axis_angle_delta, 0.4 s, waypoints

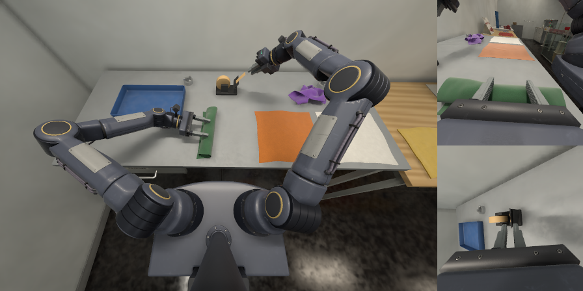R 696 -166 1009, 38 56 -74, 0 -80 -60, 13. L 426 56 905, -9 -97 -24, -100 9 0, 70. Base. Head 0 63. Camera 37 0 1488, 45 0 -89, 0 -100 0

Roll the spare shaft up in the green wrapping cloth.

right position: 0.1 0.0 0.0
left position: 0.0 -0.6 0.6; rotation: -0.60 -0.77 0.23 0.2
base: 0.0 0.0 0.0
